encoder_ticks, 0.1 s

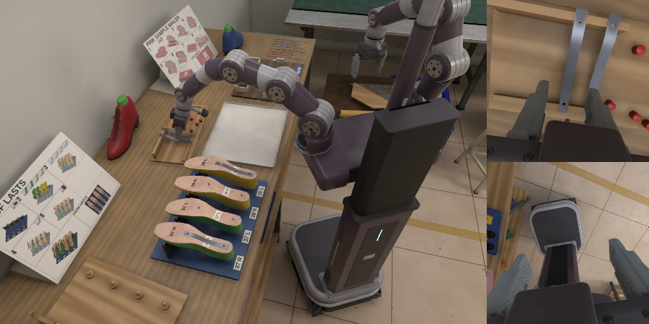R joints -11 -15 28 113 0 54 11, 322 -135 1110, 0 0 -100, 0 -100 0, 94. L joints 52 50 17 66 -7 33 19, 395 637 923, 10 23 -97, 91 -42 0, 45. Torso joints 741. Base. Camera -734 604 1946, 65 -13 -75, -25 -97 -4
1919,1872,2371,3333,2048,2664,2176,94,2637,2615,2238,2803,1971,2421,2262,45,741,0,0,2048

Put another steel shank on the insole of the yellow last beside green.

1919,1873,2371,3333,2048,2664,2177,94,2639,2650,2227,2769,1971,2432,2264,28,741,0,0,2048
